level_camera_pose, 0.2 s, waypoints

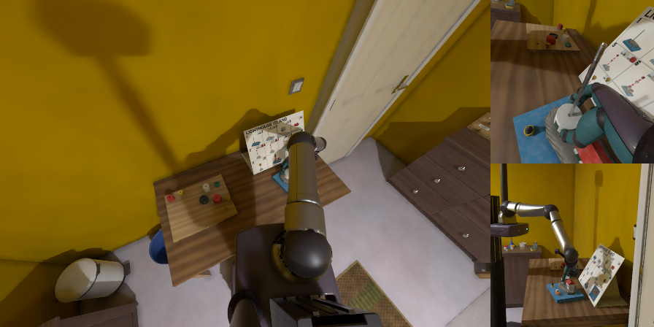R 266 871 525, -9 92 -38, -98 -1 21, 47, tips 14 15 124, 24 77 126, 7 77 125, -10 43 56, -22 42 51. Base. Camera 1751, 0 83 56, 100 0 0
R566718381491592462402499521047t500500500i500500500m500500500r500500500l500500500 B500500500

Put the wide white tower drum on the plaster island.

R566720381491592462402499521032t501520496i499490499m500490497r500500501
